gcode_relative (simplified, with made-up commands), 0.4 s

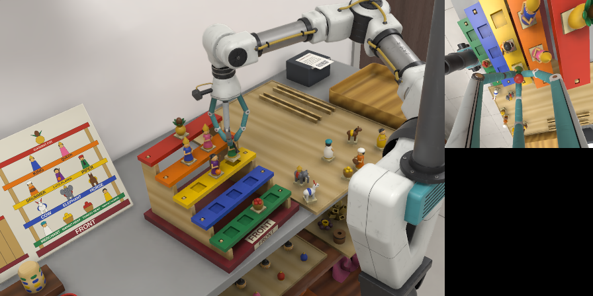R 569 -101 229, 1 0 -100, 67 -74 1, 14, tips 0 -14 199, 11 6 199, -12 7 199. Base. Camera -304 687 1028, 62 -54 -57, -70 -71 -9

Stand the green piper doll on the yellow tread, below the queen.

G91 G1 X-0.1 Y0.3 Z-1.6 A0.0 B0.0 C0.0 S0.0
